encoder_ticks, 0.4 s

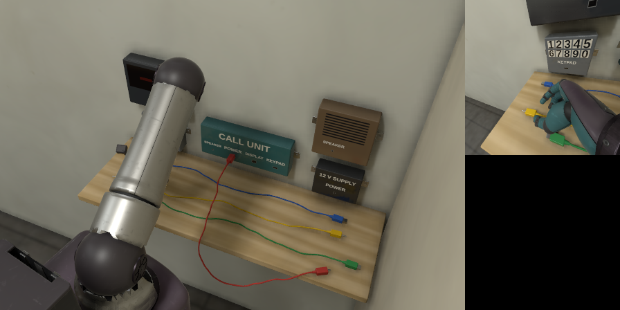R joints -14 63 20 110 -23 -39 42, 446 371 47, -16 68 -72, 97 23 0, 15, tips 15 26 124, 15 69 125, 6 43 74, -10 40 66, -21 39 60. Torso joints 792. Base. Camera -195 -396 990, 63 39 -67, 53 -85 1
1893,2767,2280,3295,1786,1606,2528,15,15,26,124,15,69,125,6,43,74,-10,40,66,-21,39,60,792,0,0,2048

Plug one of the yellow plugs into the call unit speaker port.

1864,2798,2276,3264,1806,1599,2514,15,15,26,124,15,69,125,6,43,74,-10,40,66,-21,39,60,792,0,0,2048
